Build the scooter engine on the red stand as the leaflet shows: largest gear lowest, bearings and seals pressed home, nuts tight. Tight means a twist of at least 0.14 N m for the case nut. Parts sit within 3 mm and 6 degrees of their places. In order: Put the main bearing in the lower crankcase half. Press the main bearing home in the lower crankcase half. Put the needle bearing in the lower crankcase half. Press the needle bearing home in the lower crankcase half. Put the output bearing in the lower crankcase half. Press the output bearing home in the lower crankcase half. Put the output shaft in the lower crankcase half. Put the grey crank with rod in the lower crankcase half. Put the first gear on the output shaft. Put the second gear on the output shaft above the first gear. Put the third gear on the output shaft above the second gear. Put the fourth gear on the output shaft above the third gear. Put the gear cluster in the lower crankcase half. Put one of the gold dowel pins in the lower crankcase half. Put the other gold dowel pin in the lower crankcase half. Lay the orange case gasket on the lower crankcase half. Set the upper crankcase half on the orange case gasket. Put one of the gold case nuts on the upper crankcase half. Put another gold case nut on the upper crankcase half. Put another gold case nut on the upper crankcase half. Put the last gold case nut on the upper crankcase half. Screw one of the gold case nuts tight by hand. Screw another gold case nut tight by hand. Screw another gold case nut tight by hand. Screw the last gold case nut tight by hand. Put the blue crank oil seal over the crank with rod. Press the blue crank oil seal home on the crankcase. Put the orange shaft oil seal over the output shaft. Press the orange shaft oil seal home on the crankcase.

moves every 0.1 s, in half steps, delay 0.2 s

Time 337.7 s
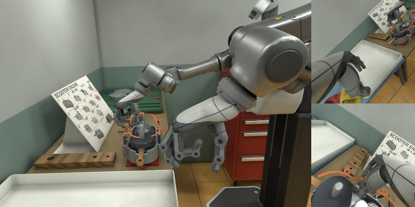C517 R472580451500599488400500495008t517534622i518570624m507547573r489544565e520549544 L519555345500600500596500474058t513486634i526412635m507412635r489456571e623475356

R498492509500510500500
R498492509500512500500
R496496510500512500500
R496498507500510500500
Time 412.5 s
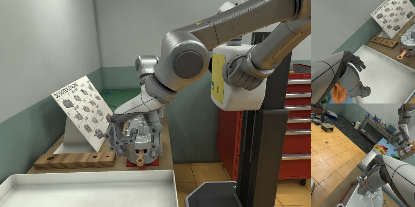C517 R502574444503600502519501402000t518539622i519562624m507548570r489545562e490546553 L489555360500600500596500474058t513486634i526412635m507412635r489456571e593475371

R502504489499496502500
hold
hold
hold
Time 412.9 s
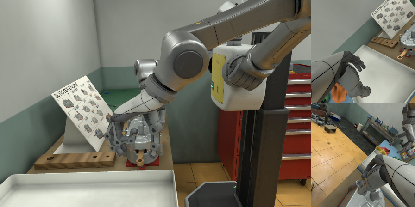C517 R502576439503600501523500403000t518539622i519562624m507548570r489545562e492547548 L489555360500600500596500474058t513486634i526412635m507412635r489456571e593475371

hold
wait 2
R500498503500500494500
R500500503499500489500
R500502503500500482500
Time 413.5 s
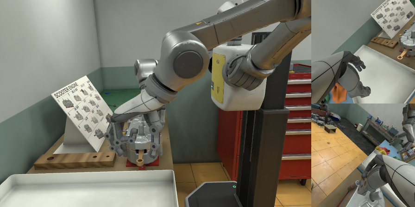C517 R502576439503600501523500403000t518539622i519562624m507548570r489545562e492547548 L489555360500600500596500474058t513486634i526412635m507412635r489456571e593475371

R500504503498500477500
R500504503498500477500
R500504503499500480500
R500508503501500487500
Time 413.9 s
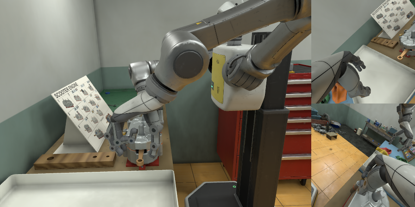C517 R503577439519598500523496403000t518539622i519562624m507548570r489545562e493551548 L489555360500600500596500474058t513486634i526412635m507412635r489456571e593475371

R502510504
R503506503
hold
hold
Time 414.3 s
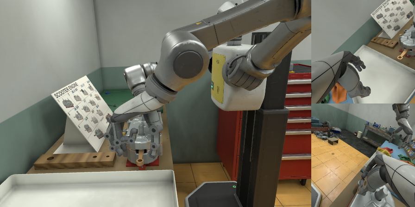C517 R503579439525597500523495403000t518539622i519562624m507548570r489545562e493552548 L489555360500600500596500474058t513486634i526412635m507412635r489456571e593475371

hold
hold
R502500501
hold
R503502503t502504499i501495497m500500499r500501500
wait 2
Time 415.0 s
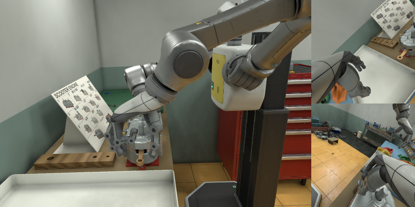C517 R503579439525597500523495403000t518539622i519562624m507548570r489545562e493553548 L489555360500600500596500474058t513486634i526412635m507412635r489456571e593475371

hold
R502500501
hold
R503502503
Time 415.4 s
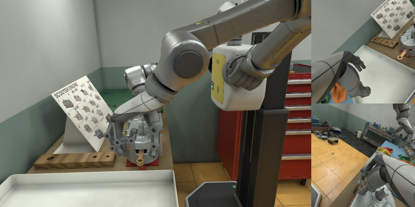C517 R503580439525597500523495403000t518539622i519562623m507548569r489546562e493553548 L489555360500600500596500474058t513486634i526412635m507412635r489456571e593475371

hold
hold
hold
Rt501503499i500498499
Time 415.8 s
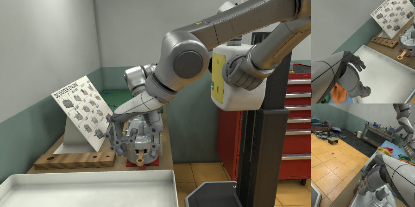C517 R503580439525597500523495403000t518539622i519562623m507548569r489546562e493553548 L489555360500600500596500474058t513486634i526412635m507412635r489456571e593475371

Rt500501500i500499500
Rt500499500i500501500
hold
Rt500498500i500502500
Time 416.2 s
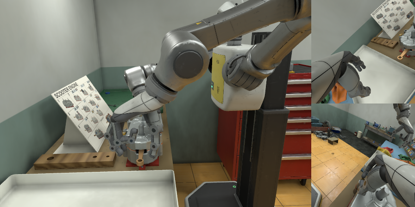C517 R503580439525597500523495403000t518539622i519562623m507548569r489546562e493553548 L489555360500600500596500474058t513486634i526412635m507412635r489456571e593475371

Rt499496500i499505500m500499504r500499504
Rt499494500i499506500m500499507r500499506
Ri499505500m499499508r500499506
Rm499500506r500499505
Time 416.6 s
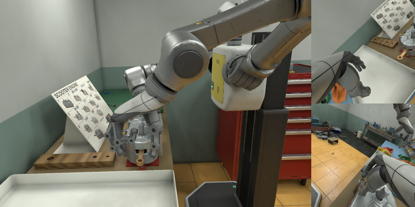C517 R503580439525597500523495403005t517535622i519566623m507547572r489545564e493553548 L489555360500600500596500474058t513486634i526412635m507412635r489456571e593475371

Rm500500502
R501488508500502500500t500499500i500501500m500500502
R499470520500506500500
R490458542500510500500r500500501
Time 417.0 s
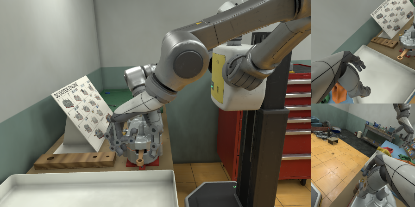C517 R503580439525597500523495403010t517532622i518570623m507547578r489544570e493553548 L489555360500600500596500474058t513486634i526412635m507412635r489456571e593475371

R481460568502510501500
R473472583502514501500
R472484581502524501500
R467494583504530501500
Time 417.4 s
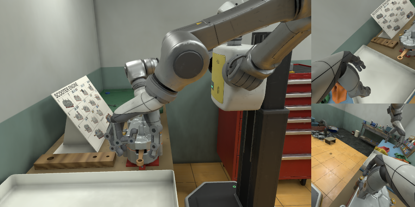C517 R500573450524597499516495401011t516531622i518571623m507547580r489544571e491551560 L489555360500600500596500474058t513486634i526412635m507412635r489456571e593475371

R461498593504528501500
R458498604504526501500
R456500608503526500500
R456498608503526500500
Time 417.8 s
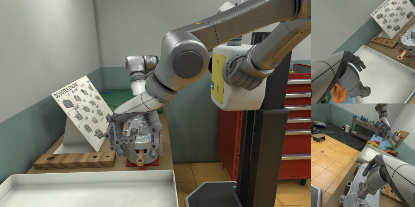C517 R492572468522597496496497400011t516531622i518571623m507547580r489544571e492552580 L489555360500600500596500474058t513486634i526412635m507412635r489456571e593475371

R456498608504526501500
R456498608504526501500
R456500608504526501500
R456500608504524501500
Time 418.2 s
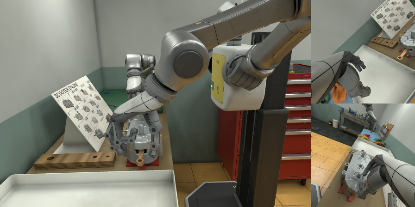C517 R482572490521598494476499403011t516531622i518571623m507547580r489544571e497553601 L489555361500600500596500474058t513486634i526412635m507412635r489456571e593475371

R458498609504526501500
R461498609504526501500
R464498609504526501500
R467500611504526501500
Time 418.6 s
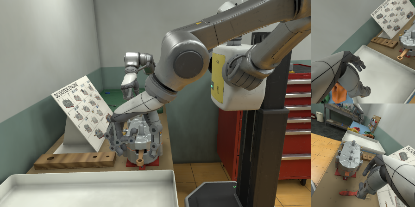C517 R474572510519598492461500408011t516531622i518571623m507547580r489544571e504552615 L489555361500600500596500474058t513486634i526412635m507412635r489456571e593475371

R468498613503526503500
R471498613503526503500
R475500614504526501500
R480500615504528501500
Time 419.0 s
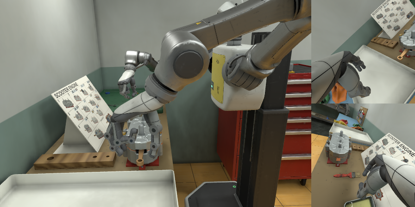C517 R466572533516598491444502417011t516531622i518571623m507547580r489544571e515549631 L489555361500600500596500474058t513486634i526412635m507412635r489456571e593475371

R482500615504528501500
R485498614504526501500
R487498616504526501500
R490500616504528501500
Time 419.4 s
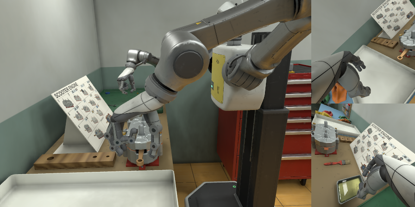C517 R461572560513599490427503432011t516531622i518571623m507547580r489544571e531544647 L489555361500600500596500474058t513486634i526412635m507412635r489456571e593475371

R492500615503528503500
R497498616503526503500
R500500616503526500500
R502500616504526501500
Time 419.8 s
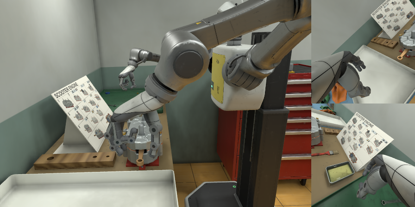C517 R458572584510599490415503448011t516531622i518571623m507547580r489544571e546538656 L489555361500600500596500474058t513486634i526412635m507412635r489456571e593475371

R505498616504528501500
R508498616504526501500
R509500614504526501500
R512500614504526501500
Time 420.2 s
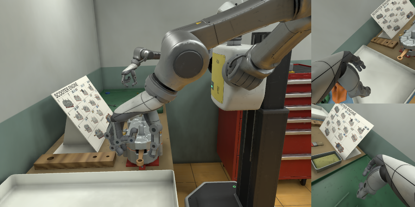C517 R459572609508599490406504466011t516531622i518571623m507547580r489544571e559531661 L489555361500600500596500474058t513486634i526412635m507412635r489456571e593475371

R514500615504526501500
R512498614503526503500
R512500614503528503500e533458502
R512498611504528501500
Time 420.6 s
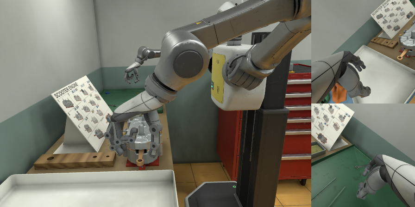C517 R460572630505599491402504481011t516531622i518571623m507547580r489544571e568524663 L489555361500600500596500474058t513486634i526412635m507412635r489456571e593475371

R511498603504530501500
R511502594504532501500
R510508586506534502500
R507520586506532502500
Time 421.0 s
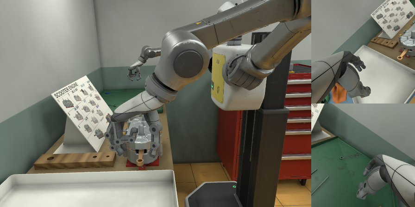C517 R463572655502600492400503505011t516531622i518571623m507547580r489544571e575515663 L489555361500600500596500474058t513486634i526412635m507412635r489456571e593475371

R505534595504526501500
R501548599503520500500
R498560594503518500500
R494566580504516501500
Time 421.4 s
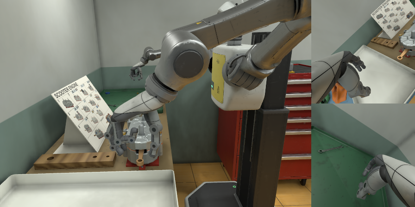C517 R464577675500600494403501526011t516531622i518571623m507547580r489544571e576518664 L489555361500600500596500474058t513486634i526412635m507412635r489456571e593476371

R493566563504516501500
R495558549504514501500
R494550537503514503500
R495538527503512503500
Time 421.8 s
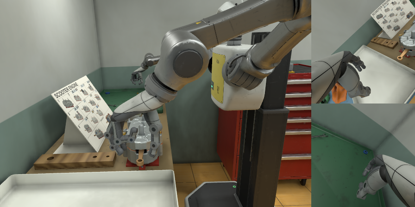C517 R462591691499600495407501537011t516531622i518571623m507547580r489544571e572530664 L489555361500600500596500474058t513486634i526412635m507412635r489456571e593475371

R497528519503508500500
R499516510503504500500
R500506506502502501500
hold
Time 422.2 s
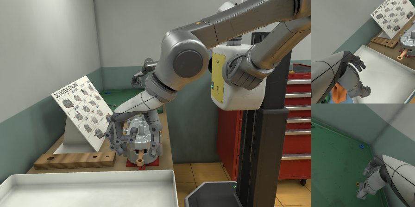C517 R461599697499600497410500544011t516531622i518571623m507547580r489544571e569536663 L489555361500600500596500474058t513486634i526412635m507412635r489456571e593475371

hold
hold
hold
hold
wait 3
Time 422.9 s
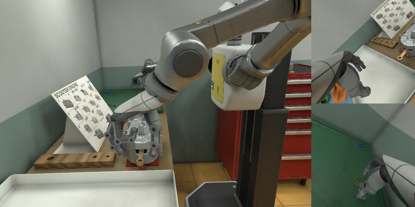C517 R461599698498600497410500544011t516531622i518571623m507547580r489544571e569536663 L489555361500600500596500474058t513486634i526412635m507412635r489456571e593475371

R503496497
hold
R503496497
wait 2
R501512498
R501528498501500498500
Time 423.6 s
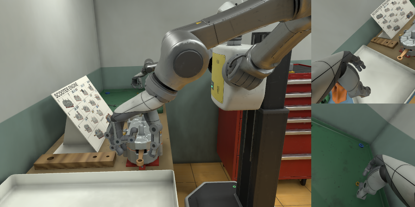C517 R461599697498600497410500544011t516531622i518571623m507547580r489544571e570536663 L489555361500600500596500474058t513486634i526412635m507412635r489456571e593475371

R503536497
R501532498
R503524500500500500500
R503516500
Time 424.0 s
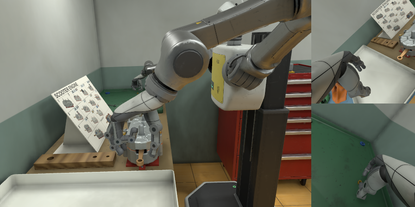C517 R461604697499600497410500544011t516531622i518571623m507547580r489544571e569539663 L489555361500600500596500474058t513486634i526412635m507412635r489456571e593475371

R503508500
hold
hold
hold
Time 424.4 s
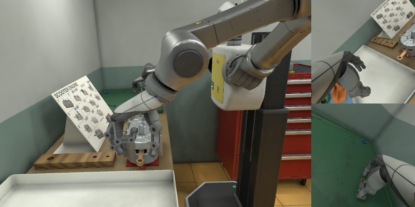C517 R461608697499600497410500544011t516531622i518571623m507547580r489544571e568541663 L489555361500600500596500474058t513486634i526412635m507412635r489456571e593475371

hold
R501498498
Rt501504500i500497500
Rt501505500i500495500
Rt501505500
Rt501505500i501495500
Rt501505500i501495500
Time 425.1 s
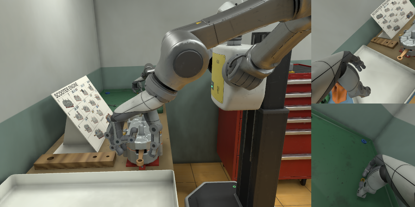C517 R461608697499600497410500544006t517535622i518567624m507546580r489544571e568541663 L489555361500600500596500474058t513486634i526412635m507412635r489456571e593475371

Rt501505500i501495500
Rt501505500i500495500
Rt500501499i500499499
Rt500504498i500496498m500501499r500500498
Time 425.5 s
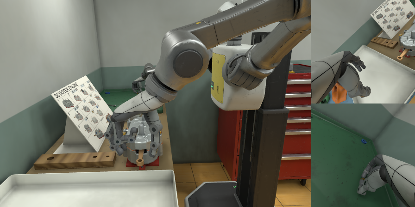C517 R461608697499600497410500544000t518540623i519563624m507547580r489544571e568541663 L489555361500600500596500474058t513486634i526412635m507412635r489456571e593475371

Rt501505497i501495497m500500496r500500497
R503500500r500500497
Rm500500497r500500497
Rm500500497r500500497
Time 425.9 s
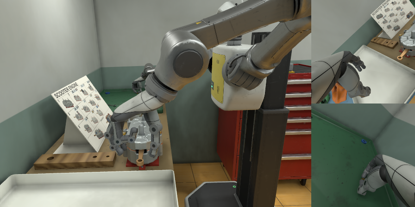C517 R461608697499600497410500544000t518540622i519563624m507547577r489544569e568541663 L489555361500600500596500474058t513486634i526412635m507412635r489456571e593475371

Rm500500497r500500497
Rm500500497r500501497
R501494498m500500497r500501497
R501488498
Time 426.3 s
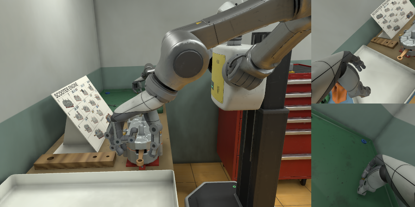C517 R461608697499600497410500544000t518540622i519563624m507547573r489544565e568541663 L489555361500600500596500474058t513486634i526412635m507412635r489456571e593475371

R503482497m500501498r500501498
R504482495
R505480486500496500500
R506478468500490500500
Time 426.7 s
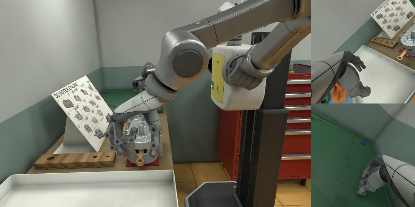C517 R462606696499600497410500544000t518540622i519563624m507548570r489545562e569540663 L489555361500600500596500474058t513486634i526412635m507412635r489456571e593475371

R511470448500484500500
R515460431500478500500
R518454415500474500500
R520450404497470500500
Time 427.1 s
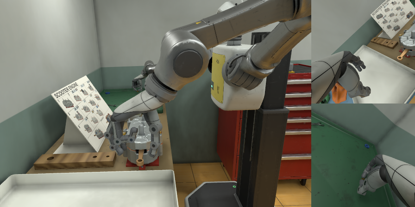C517 R463600687499600498406500534000t518540622i519563624m507548570r489546562e573533664 L489555361500600500596500474058t513486634i526412635m507412635r489456571e593475371

R521448399497468500500
R521446399498468499500
R520446398498470499500
R520446395497470500500
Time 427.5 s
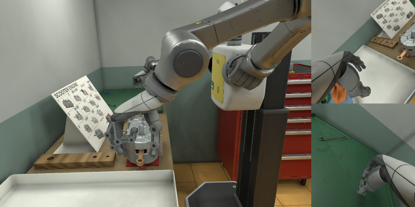C517 R467590667500600498401500513000t518540622i519563624m507548570r489546562e579520664 L489555361500600500596500474058t513486634i526412635m507412635r489456571e593475371

R518450394497470500500
R514456393497472500500
R507464392498470499500
R502472388498468499500
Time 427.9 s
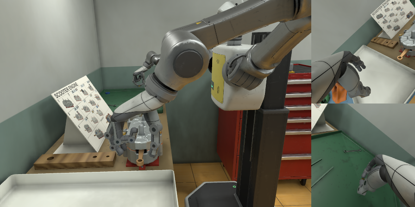C517 R470580645500600498400500493000t518540622i519563624m507548570r489546562e580509662 L489555361500600500596500474058t513486634i526412635m507412635r489456571e593475371

R496478385497466500500
R491486386497464500500
R487492388498464499500
R485496386498466499500
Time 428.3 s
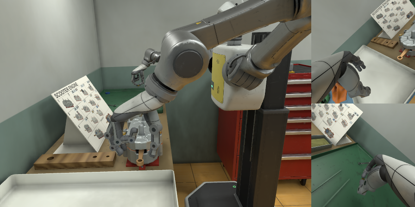C517 R470576624501600498404500472000t518540622i519563624m507548570r489546562e577515663 L489555361500600500596500474058t513486634i526412635m507412635r489456571e593475371

R484498385499468502500
R484498388499468502500
R488498389499466502500
R491496389498464499500
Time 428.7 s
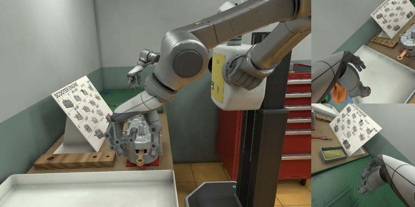C517 R466575597502600498415500447000t518540622i519563624m507548570r489546562e559534661 L489555361500600500596500474058t513486634i526412635m507412635r489456571e593475371

R498498390498462499500
R504498389499462502500
R511498387499462502500
R518498388497464500500
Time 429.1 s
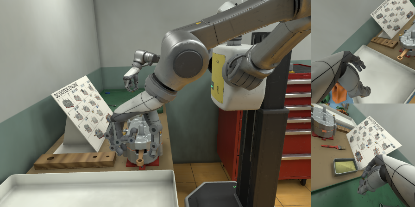C517 R464575574502600499433501426000t518540622i519563624m507548570r489546562e542543653 L489555361500600500596500474058t513486634i526412635m507412635r489456571e593475371

R522498389497464500500
R526498390500466500500
R532496390500468500500
R536498391497468500500
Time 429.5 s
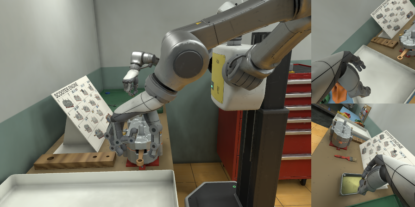C517 R468575550503600499454501411000t518540622i519563624m507548570r489546562e526548642 L489555361500600500596500474058t513486634i526412635m507412635r489456571e593475371

R539498394497468500500
R542498396500470500500
R545498396500472500500
R548498399497472500500
